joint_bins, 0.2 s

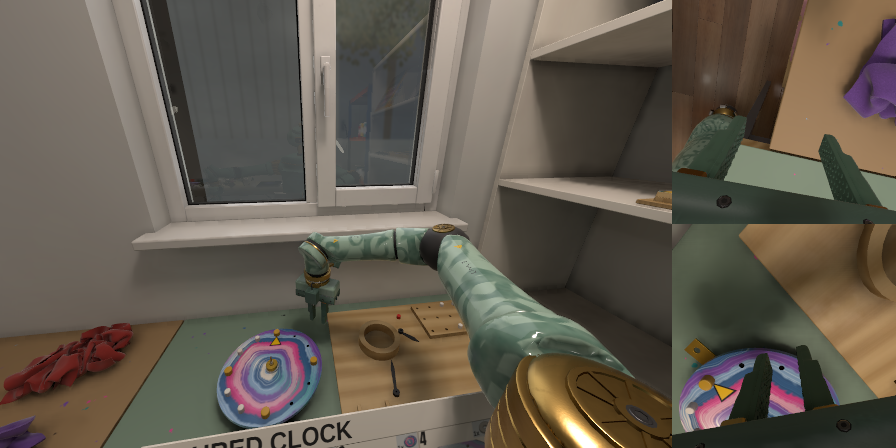R joints 104 62 -105 86 -115 92 66, 532 -414 108, 0 0 -100, -93 -36 0, 25. L joints 92 44 -72 79 124 -124 -52, 586 306 181, 0 0 -100, 78 -63 -1, 70. Torso joints 259. Base. Camera 162 -69 574, 62 -70 -35, -75 -66 0

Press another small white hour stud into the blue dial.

128 128 128 128 128 128 127 57 128 128 128 129 128 128 129 163 128 117 115 128
